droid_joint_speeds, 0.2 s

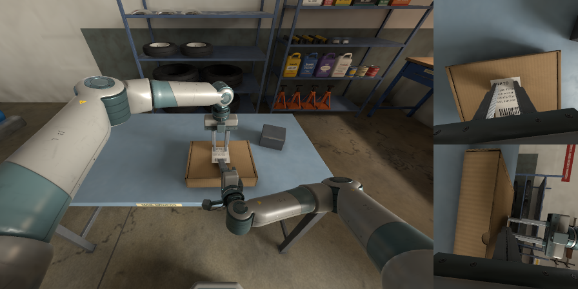R joints 55 25 -97 131 -26 -98 -2, 577 -19 82, 96 16 -22, 22 0 97, 0. L joints 95 9 -103 76 98 -80 68, 665 -15 81, 0 0 -100, 3 -100 0, 40. Torso joints 649. Base. Head 0 42. Camera 140 0 581, 74 0 -67, 0 -100 0

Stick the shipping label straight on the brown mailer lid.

[0.00, 0.00, 0.00, 0.00, 0.00, 0.00, 0.00, 1.00, -0.01, 0.00, -0.01, 0.00, -0.01, 0.01, 0.00, 0.69, 0.000, 0.000, 0.000, 0.00, 0.00, 0.00]
